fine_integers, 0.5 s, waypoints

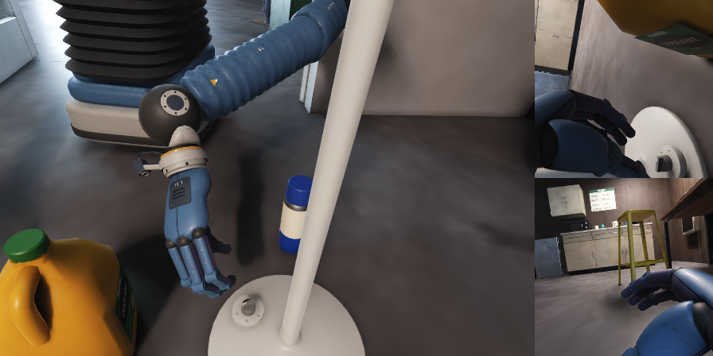R 825 -83 171, 43 78 -46, 88 -24 41, 116, tips 15 -27 139, 23 111 142, 6 111 142, -11 112 137. L 742 383 123, 3 47 -88, -100 -1 -4, 55, tips 15 -7 144, 23 -76 142, 6 -76 142, -10 -75 138. Camera 1003 450 490, -80 -2 -60, -7 100 7
82509,-8347,17101,-17506,-17119,-14317,11620,1504,-2703,13872,2304,11072,14223,605,11097,14214,-1054,11152,13746,74212,38322,12271,-19592,19113,4400,5453,1457,-676,14400,2257,-7624,14235,582,-7634,14240,-1030,-7485,13750

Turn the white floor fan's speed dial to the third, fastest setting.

82503,-8393,17095,-17507,-17106,-14316,11620,1502,-2701,13873,2305,11069,14224,607,11094,14215,-1056,11148,13747,73614,36207,13304,-18821,18407,5429,8725,1456,968,14129,2306,-9250,14233,585,-9273,14239,-1031,-9341,13755
